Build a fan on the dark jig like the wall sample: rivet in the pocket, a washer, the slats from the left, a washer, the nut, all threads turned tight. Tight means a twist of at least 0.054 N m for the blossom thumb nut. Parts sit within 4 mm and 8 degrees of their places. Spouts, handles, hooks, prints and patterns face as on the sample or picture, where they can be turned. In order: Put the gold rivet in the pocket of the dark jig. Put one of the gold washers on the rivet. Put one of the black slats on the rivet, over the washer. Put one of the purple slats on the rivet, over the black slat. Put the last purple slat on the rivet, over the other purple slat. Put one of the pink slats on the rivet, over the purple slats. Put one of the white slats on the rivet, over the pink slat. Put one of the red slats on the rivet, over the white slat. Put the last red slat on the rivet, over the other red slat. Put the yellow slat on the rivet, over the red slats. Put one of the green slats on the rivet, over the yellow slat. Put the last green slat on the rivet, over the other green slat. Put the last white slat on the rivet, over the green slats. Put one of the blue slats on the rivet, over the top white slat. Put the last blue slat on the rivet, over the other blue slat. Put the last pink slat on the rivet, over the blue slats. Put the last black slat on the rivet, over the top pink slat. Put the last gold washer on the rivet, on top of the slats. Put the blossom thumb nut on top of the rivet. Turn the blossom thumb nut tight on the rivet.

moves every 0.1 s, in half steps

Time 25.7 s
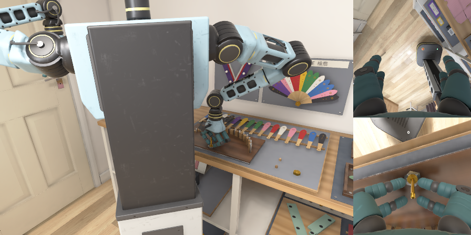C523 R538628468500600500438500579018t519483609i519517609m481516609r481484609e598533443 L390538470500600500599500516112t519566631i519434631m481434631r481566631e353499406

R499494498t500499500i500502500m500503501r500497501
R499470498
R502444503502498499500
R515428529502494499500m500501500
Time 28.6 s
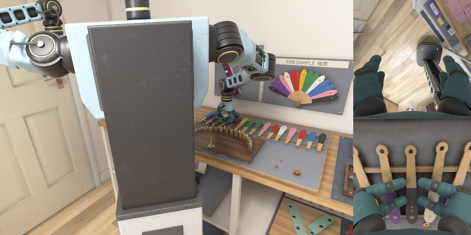C523 R563631531500600500420500559015t519485610i519516609m481516609r481484609e581543464 L390538470500600500599500516112t519566631i519434631m481434631r481566631e353499405

R501500497t500506500i500495500m500495500r500500499
Rt500505500i500495500m500500499r500499500
Rt500500499i500495500
Rt500501499i500498499m500498499r500503499
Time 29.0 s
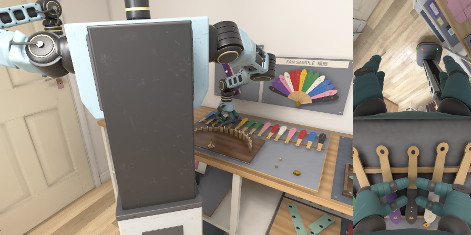C523 R563631531500600500420500559007t519489610i519512609m481514609r481484609e581543464 L390538470500600500599500516112t519566631i519434631m481434631r481566631e353499405

Rt500503498i500496498m500495498r500506498
Rt500504498i500497498
R501500497
R501492497r500504498
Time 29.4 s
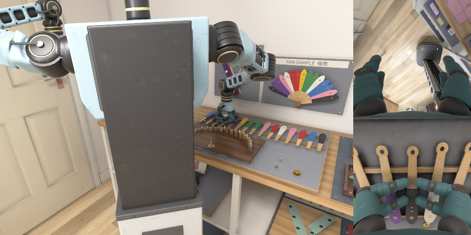C523 R563631531500600501420500560007t519489609i519512609m481513609r481486609e581543464 L390538470500600500599500516112t519566631i519434631m481434631r481566631e353499405

R499480494499496498500
R490466483500486500500i500496497m500495497
R477454465500472500500
R460446444500454500500
